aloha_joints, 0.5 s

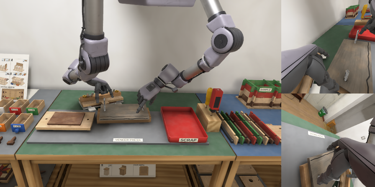R joints -47 -2 93 -121 46 35, 102 -72 952, 37 3 -93, -7 100 1, 62, tips 15 -6 124, 25 98 126, 5 43 74, -11 40 66, -27 38 59. L joints 2 -2 63 -144 79 102, 306 42 949, -38 -3 -92, -24 97 7, 62, tips 15 6 124, 25 -98 126, 5 -44 74, -11 -40 66, -27 -37 60. Torso joints 770. Base. Camera -561 546 1467, 67 -60 -44, -65 -76 5
[0.040, -0.041, 1.107, -2.518, 1.383, 1.772, 0.64, 0.015, 0.006, 0.124, 0.025, -0.098, 0.126, 0.005, -0.044, 0.074, -0.011, -0.040, 0.066, -0.027, -0.037, 0.060, -0.816, -0.030, 1.624, -2.117, 0.804, 0.603, 0.64, 0.015, -0.006, 0.124, 0.025, 0.098, 0.126, 0.005, 0.043, 0.074, -0.011, 0.040, 0.066, -0.027, 0.038, 0.059, 0.770, 0.000, 0.000, 0.000]

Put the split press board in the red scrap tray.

[0.079, -0.039, 0.979, -2.507, 1.304, 1.716, 0.65, 0.015, 0.006, 0.124, 0.025, -0.099, 0.126, 0.005, -0.044, 0.074, -0.012, -0.039, 0.065, -0.027, -0.037, 0.060, -0.780, -0.034, 1.521, -2.066, 0.769, 0.522, 0.64, 0.015, -0.006, 0.124, 0.025, 0.099, 0.125, 0.005, 0.043, 0.074, -0.011, 0.040, 0.066, -0.027, 0.037, 0.059, 0.770, 0.000, 0.000, 0.000]
